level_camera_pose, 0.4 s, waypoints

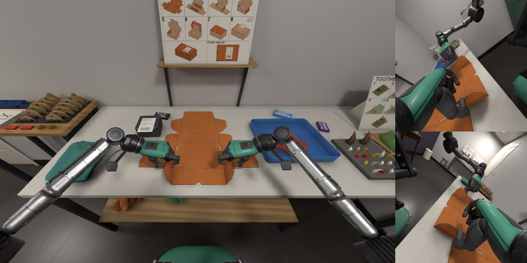R 121 466 294, -32 95 0, -95 -32 -1, 20, tips 16 22 105, 17 72 107, 6 43 75, -10 40 66, -21 39 59. L -112 466 293, 31 95 1, -95 31 -1, 20, tips 16 -23 105, 17 -72 108, 6 -44 74, -10 -40 66, -22 -39 60. Base. Head 0 38. Camera 536, 0 69 73, 100 0 0
R530616324468595500405468499020t500500500i500500500m500500500r500500500l500500500 L472616323531595501405531499020t500500500i500500500m500500500r500500500l500500500 B500500500 E500500

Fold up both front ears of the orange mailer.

R515620324452588499412452500020t501501501 L487620323548588500412548499019t501500501m500500499 E502495
